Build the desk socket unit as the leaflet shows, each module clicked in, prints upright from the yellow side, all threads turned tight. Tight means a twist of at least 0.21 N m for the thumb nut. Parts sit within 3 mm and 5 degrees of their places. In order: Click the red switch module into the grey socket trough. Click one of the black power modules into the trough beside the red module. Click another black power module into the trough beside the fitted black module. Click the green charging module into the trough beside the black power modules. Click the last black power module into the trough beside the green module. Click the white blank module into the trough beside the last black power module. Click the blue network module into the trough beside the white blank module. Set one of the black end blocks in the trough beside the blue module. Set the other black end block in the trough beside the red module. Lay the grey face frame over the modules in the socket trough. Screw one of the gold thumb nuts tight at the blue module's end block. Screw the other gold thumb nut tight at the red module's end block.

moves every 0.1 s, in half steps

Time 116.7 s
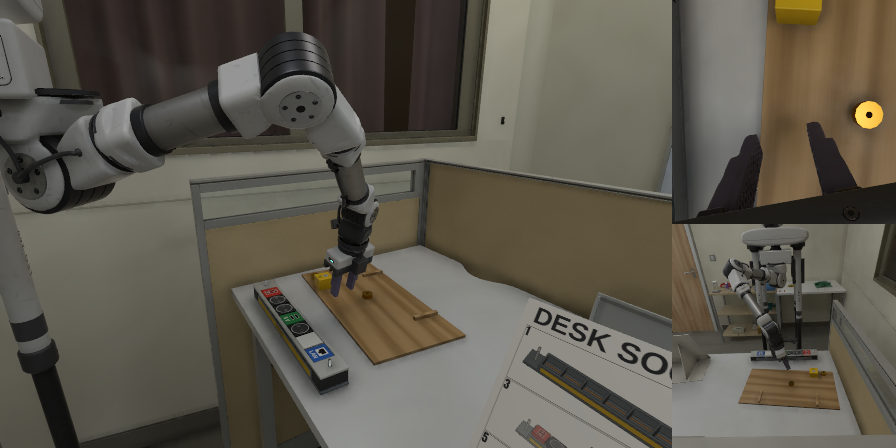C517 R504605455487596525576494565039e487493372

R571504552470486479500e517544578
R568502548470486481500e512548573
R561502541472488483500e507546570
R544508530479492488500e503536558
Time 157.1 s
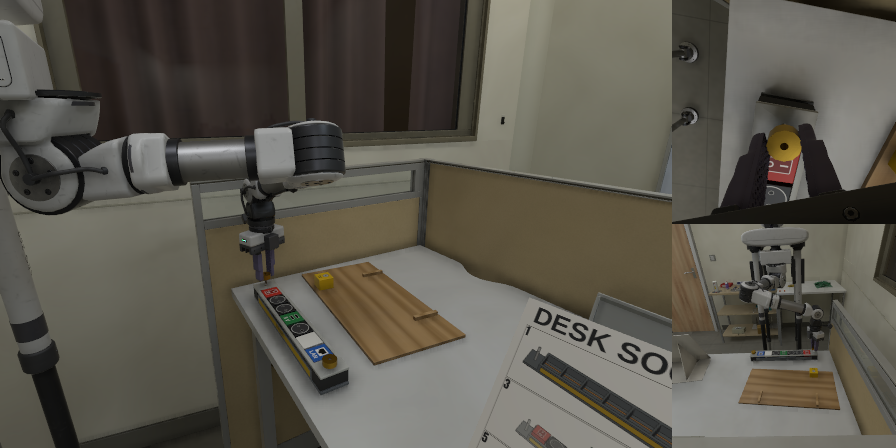C517 R452605472500600501562499578026e490517394

R500510500
R500512500
R500514500
hold
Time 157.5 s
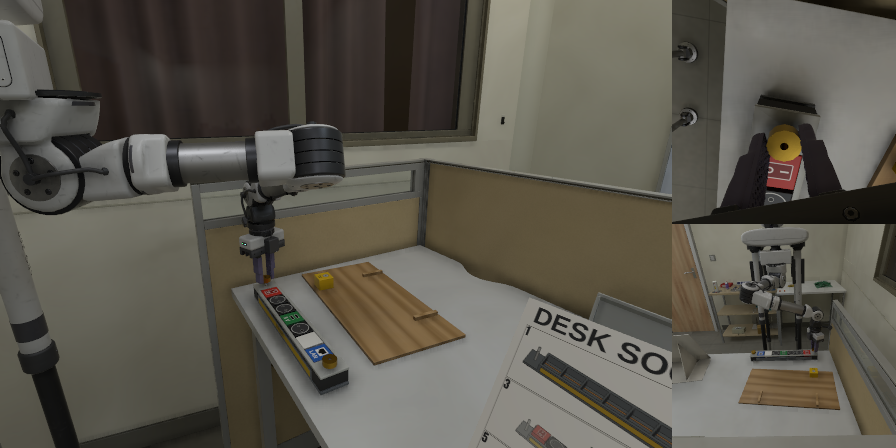C517 R452607472500600501562499578026e490519395

R500504500
hold
hold
R500502500
R500504500
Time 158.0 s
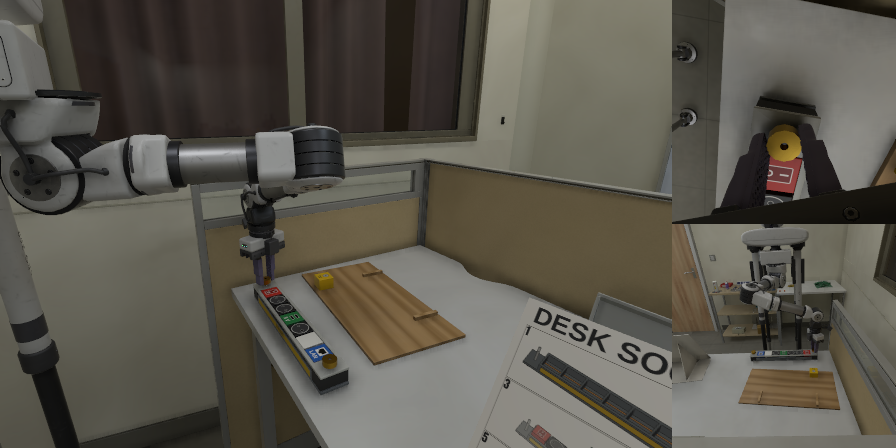C517 R452608472500600501562499578026e490519395

R500504500
R500502500500508500500
R500504500500544500500
R500504500500586500500e499522496
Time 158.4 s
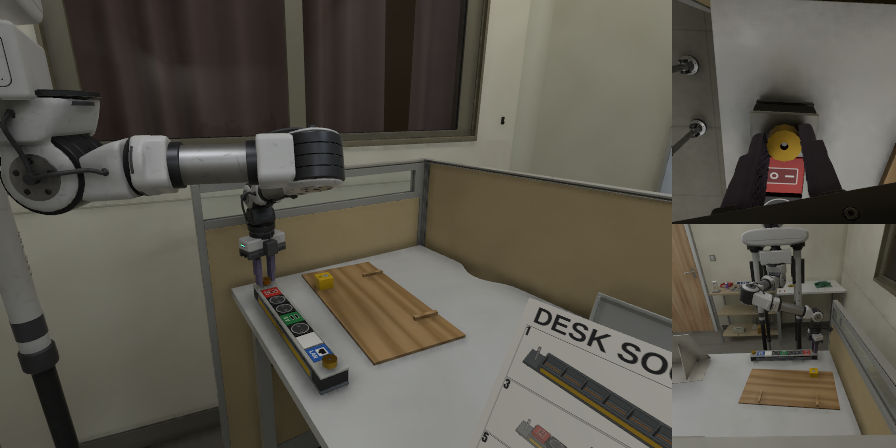C517 R452608472500600501577499564026e490520395

R500504500500608500500
R500504500500612500500
R500504500500612500500
R500504500500612500500
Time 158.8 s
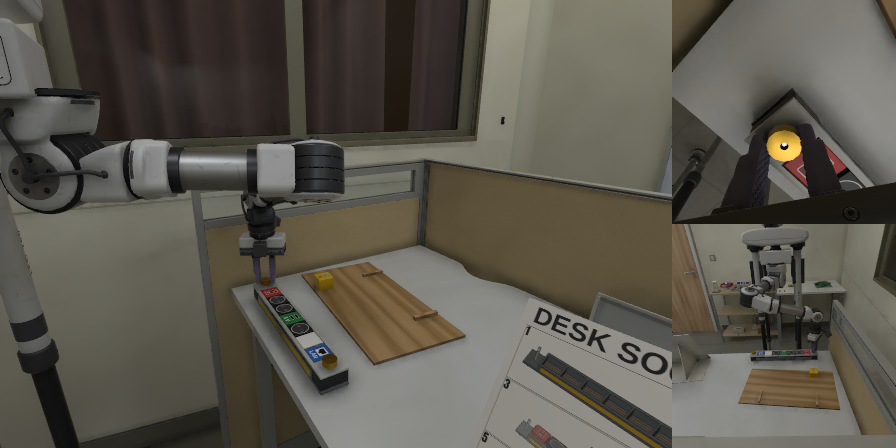C517 R452608472500600501599500489026e490524393

R498504500500612500500
R498504500500612500500e499532492
R498504500500614500500
R498504500500614500500
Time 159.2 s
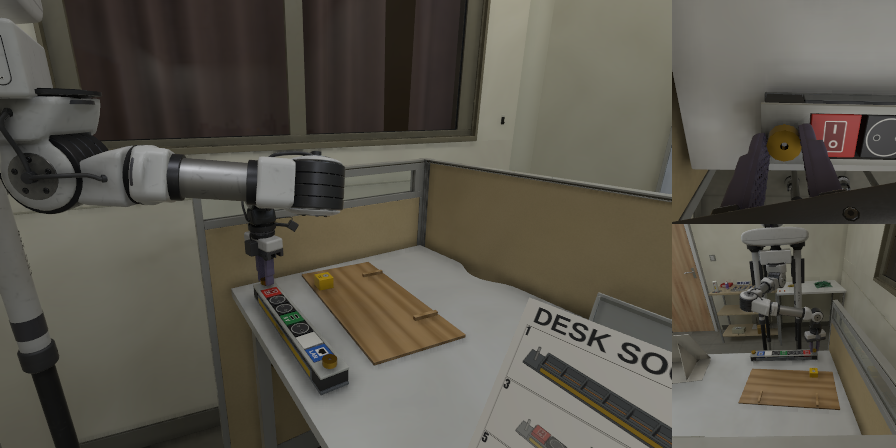C517 R452608472500600501560501420026e490529392

R498504500500612500500
R498504500500612500500
R496504501500612500500
R496504503500612500500
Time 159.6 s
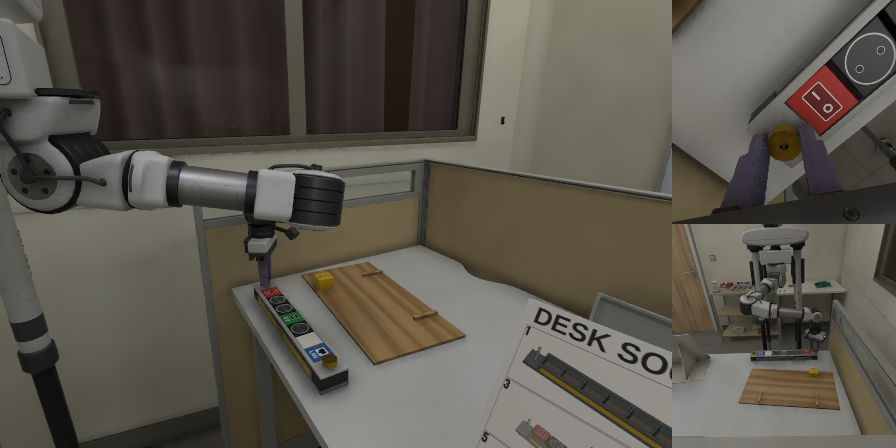C517 R452608471501600501484501401026e490535390

R496504503500612502500
R496504503500606502500
R496504503500568502500
R496504503500528502500
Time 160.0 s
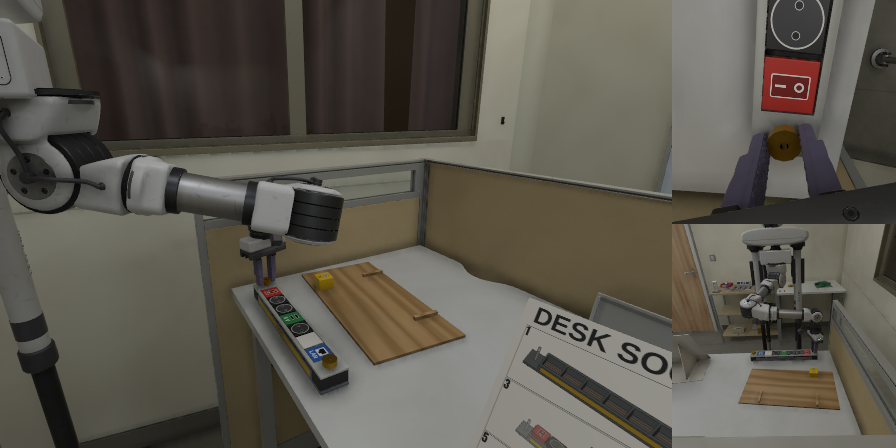C517 R452608471500600500431500428026e489540389

hold
hold
R497504505500500500510
hold
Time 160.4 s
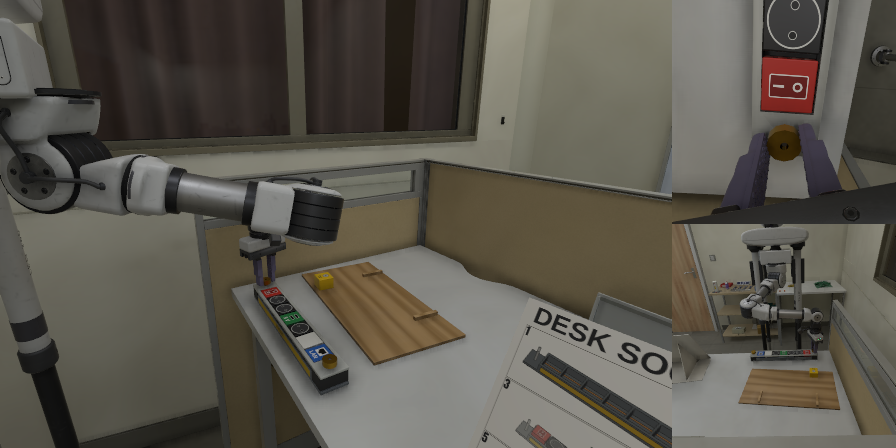C517 R452608471501600500430501429026e489540389

R497502505
hold
R500500500502492502500
R500500500502454502500
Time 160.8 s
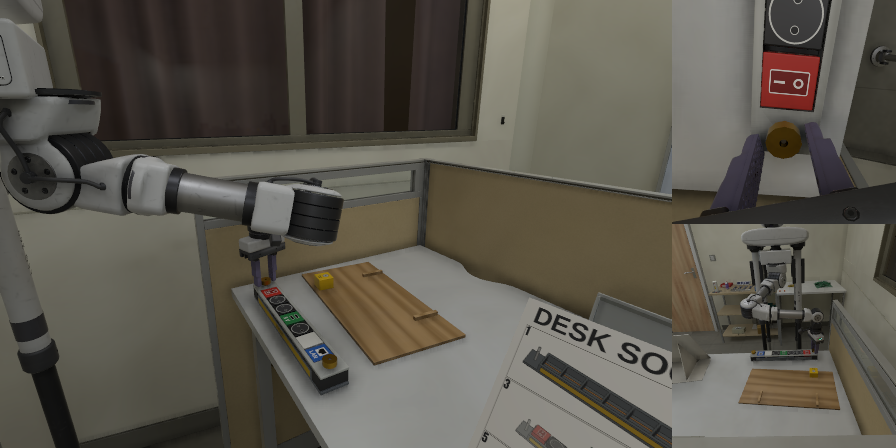C517 R452609472500600501434501425036e489540389

R500500500500412500500
R500500500500392500500
R500500500500388500500
R500500498500388500500
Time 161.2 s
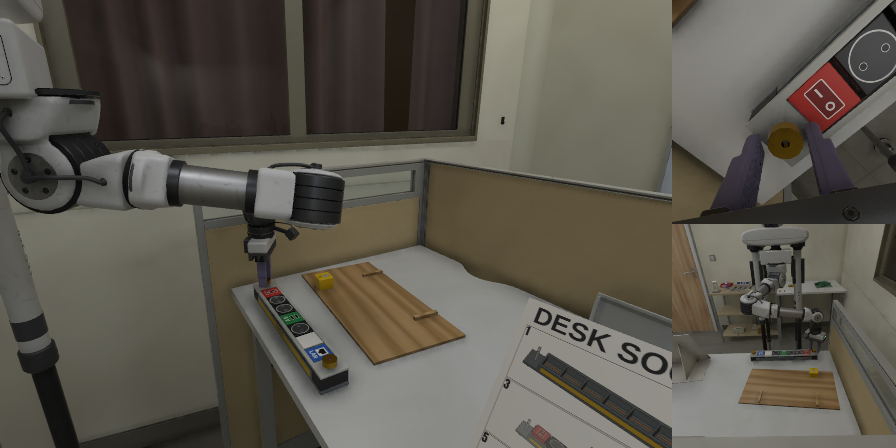C517 R452609472500600501495501400036e490534391

R502500498500386500500e503478504
R502500500500386500500
R500500500500388500500
R500500500500388500500
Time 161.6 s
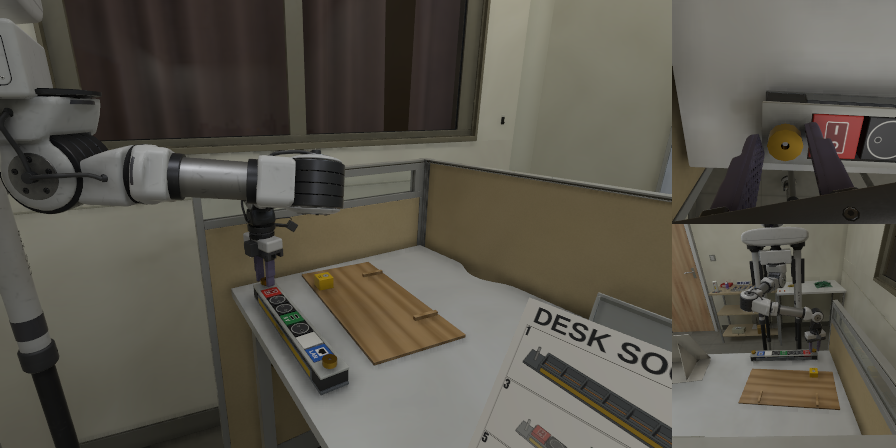C517 R452609472500600501577500436036e490529392

R500500500500386500500
R500500500500386500500
R500500500500388500500
R500500500500388500500
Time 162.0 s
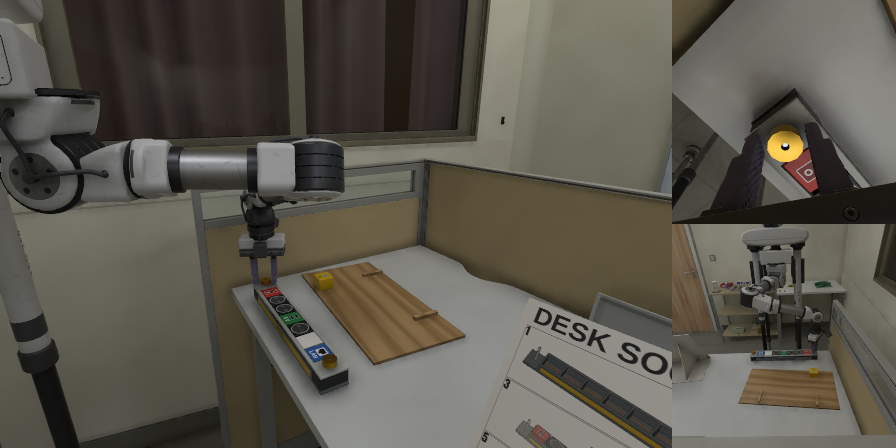C517 R452609472500600501599499513036e490524394

R500500500500388500500e500488502
R500500500500388502500
R500500500500388502500
R502500500500386500500
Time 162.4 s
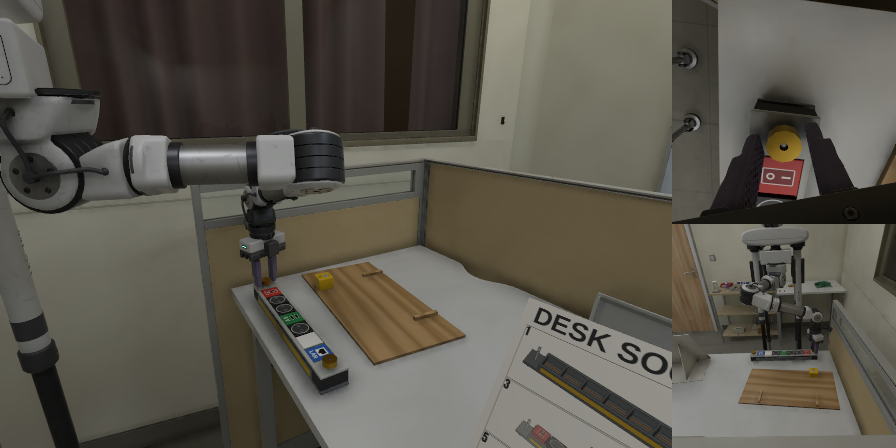C517 R452609472500600501566499575036e490520395

R500500500500386500500
R500500500500388500500
R500500500500388500500
R500500500500386500500
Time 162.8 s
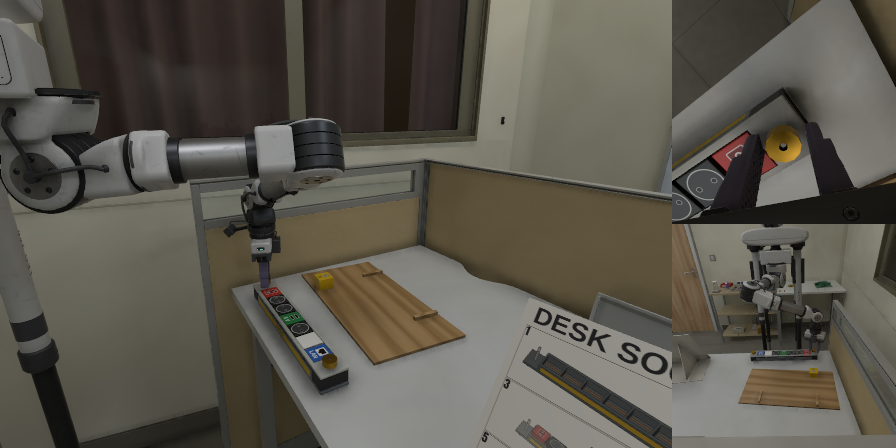C517 R452609472500600501479499598036e490517396

R500500500500386500500
R500500500500388500500e499492504
R500500500500388500500
R500500500500388500500
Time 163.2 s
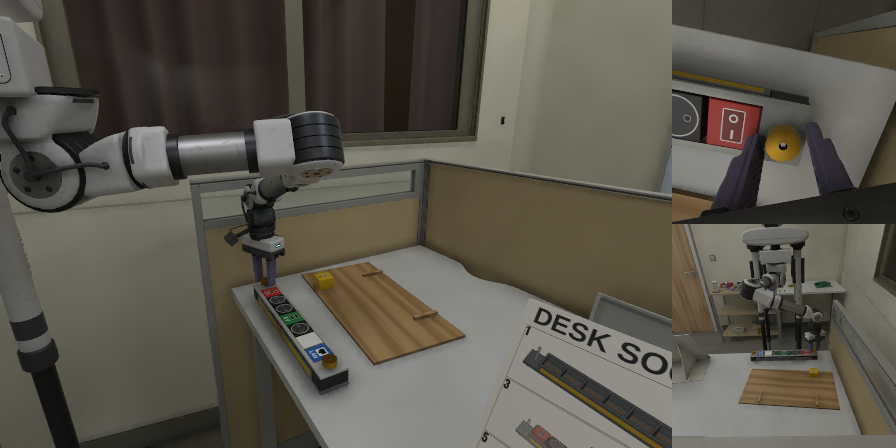C517 R452609472500600501420499560036e490514397

R500500500500386500500
R500500500500386500500
R500500500500394500500
R500500500500434500500
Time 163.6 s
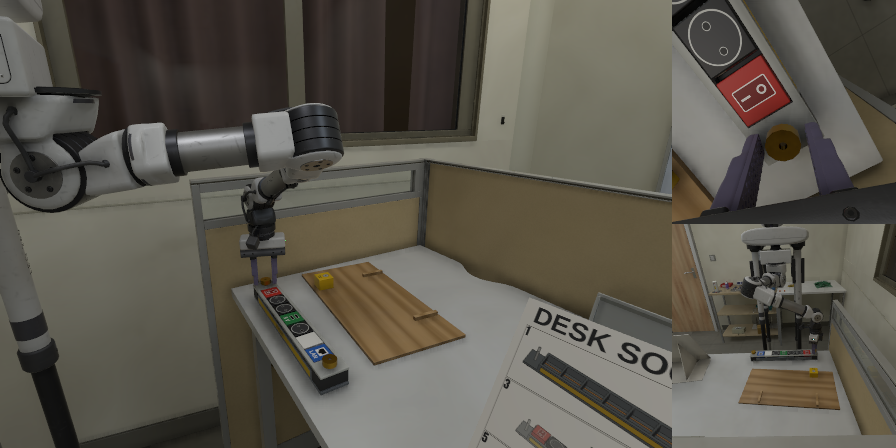C517 R452609472500600501403500477036e489511398

R502500500500476500500
hold
R500500500500500500464
hold
hold
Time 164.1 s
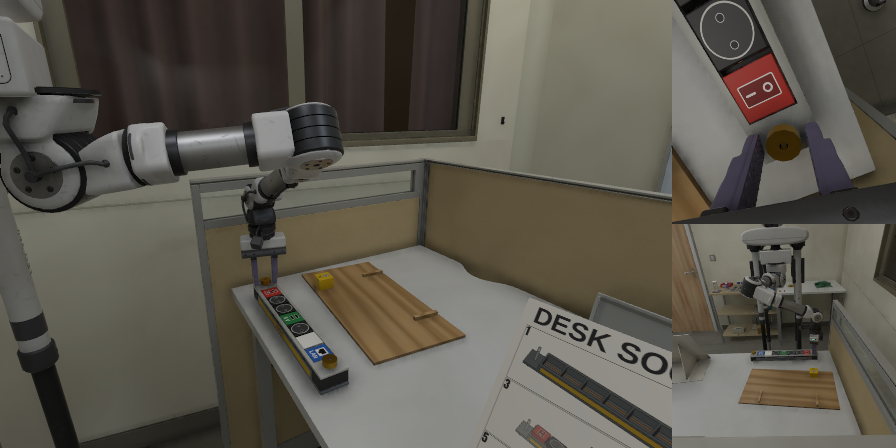C517 R452609472500600501404500473036e489511398

hold
hold
hold
R500500500500508500500
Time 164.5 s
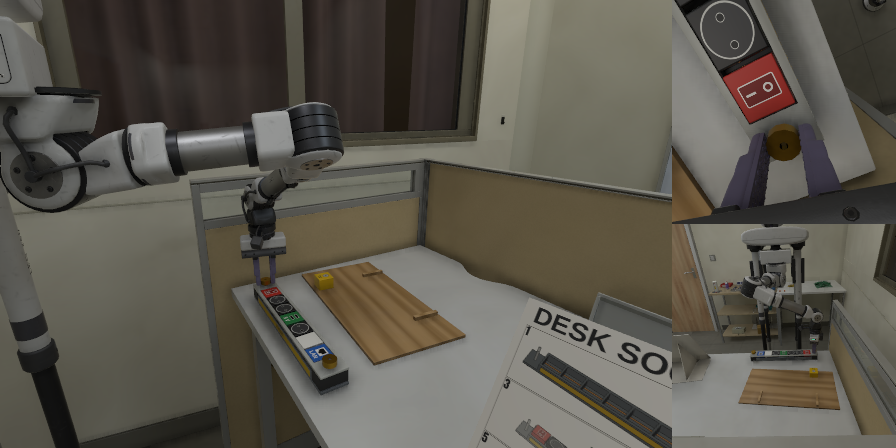C517 R452609472500600501404500473026e489511398

R500500500500546500500e501510496
R500500500500586500500
R500500500500608500500
R500500500498612500500
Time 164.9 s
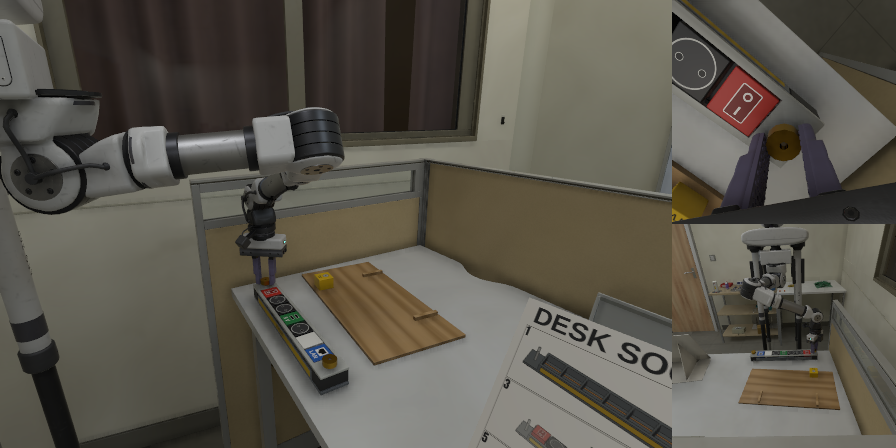C517 R452609472500600501403500524026e490513398

R500500500498614500500
R500500500500614500500
R498500500500612500500
R498500500500612500500e501518496
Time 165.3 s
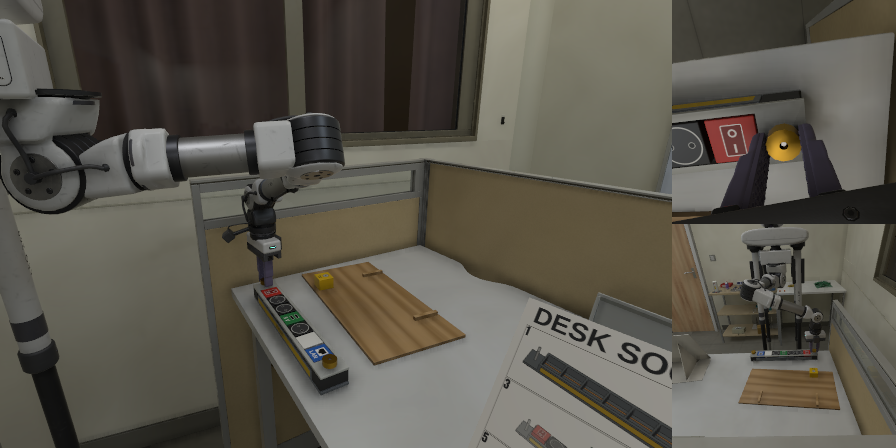C517 R452609472500600501443499582026e490515397

R498500500500614500500
R498500500500614500500
R498500500500612500500
R498500500500612500500
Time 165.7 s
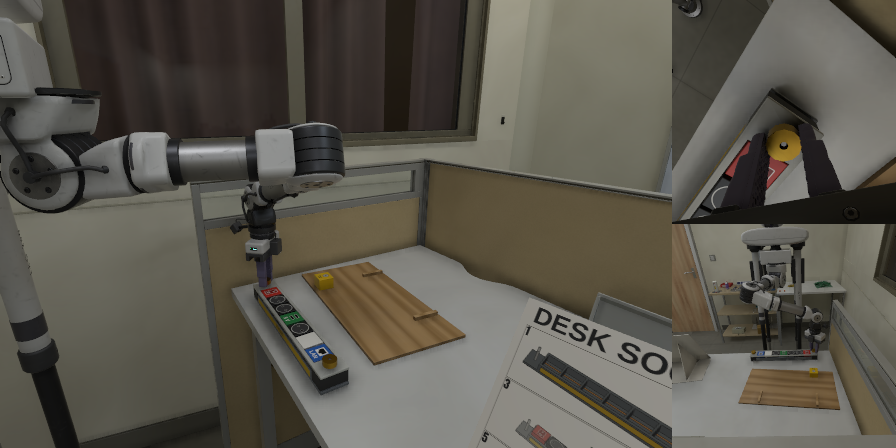C517 R452609472500600501522499598026e490519395

R498500500500612500500
R498500502498612500500
R498500502498614500500
R498500502500614500500e499524496
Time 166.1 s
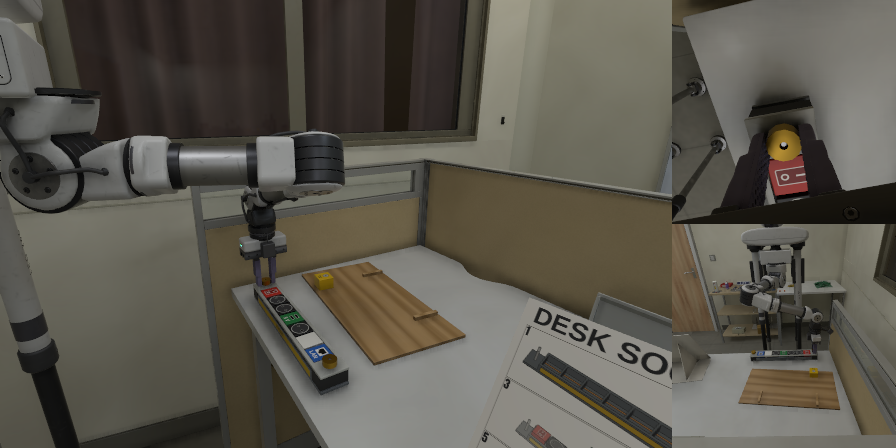C517 R452609472500600501591500541026e490522394

R498500502500612500500
R498500502500612500500
R498500502500614500500
R498500502500614500500
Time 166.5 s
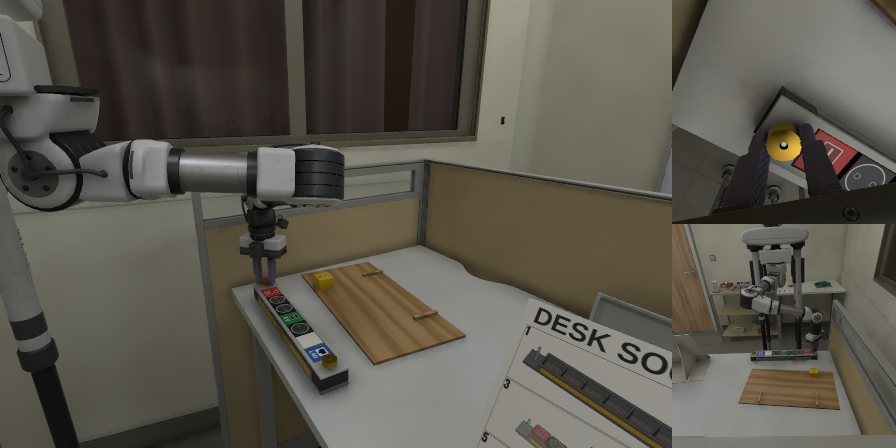C517 R452609471500600501592501461026e490526393

R498500502500612498500
R498500502500612498500
R498500502500614500500
R500500502500614500500e497534493
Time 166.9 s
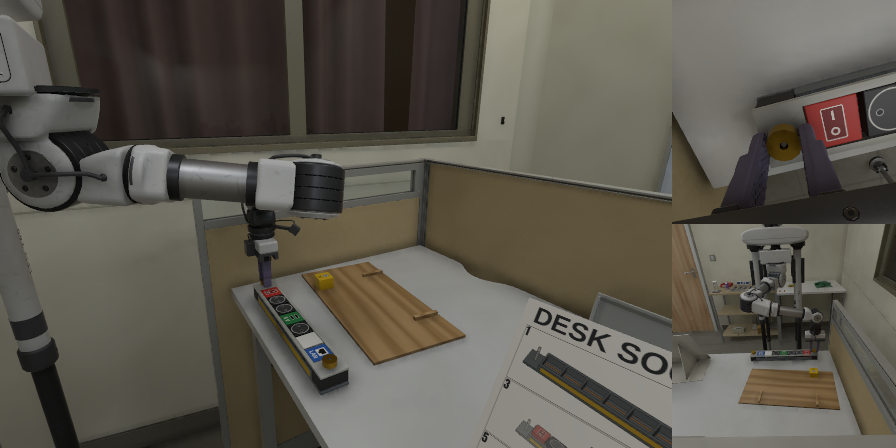C517 R452609471500600501534501406026e490531391

R500500502500612500500
R498500502500612500500
R498500502500612500500
R498500502500606500500
